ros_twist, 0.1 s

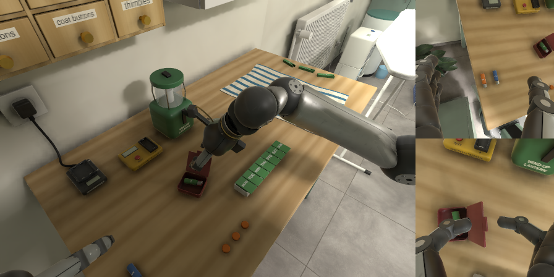R 632 -49 68, 53 12 -84, 35 -93 9, 34, tips 0 -27 129, 23 103 129, 0 25 131, -23 103 129. L 558 307 176, 46 -31 -83, -30 -94 19, 126, tips 0 76 145, 23 -74 147, 0 -74 147, -23 -74 147. Camera 348 226 511, 48 -53 -70, -74 -67 0

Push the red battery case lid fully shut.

right_twist: {linear: {x: -0.008, y: 0.036, z: -0.049}, angular: {x: 0.00, y: 0.00, z: 0.00}}
right_gripper: {position: 0.035}
right_thumb: {thumb_x: 0.000, thumb_y: 0.000, thumb_z: 0.000}
right_index: {index_x: 0.000, index_y: 0.000, index_z: 0.000}
right_middle: {middle_x: 0.000, middle_y: 0.000, middle_z: 0.000}
right_ring: {ring_x: 0.000, ring_y: 0.000, ring_z: 0.000}
left_twist: {linear: {x: 0.000, y: 0.000, z: 0.000}, angular: {x: 0.00, y: 0.00, z: 0.00}}
left_gripper: {position: 0.126}
left_thumb: {thumb_x: 0.000, thumb_y: 0.000, thumb_z: 0.000}
left_index: {index_x: 0.000, index_y: 0.000, index_z: 0.000}
left_middle: {middle_x: 0.000, middle_y: 0.000, middle_z: 0.000}
left_ring: {ring_x: 0.000, ring_y: 0.000, ring_z: 0.000}
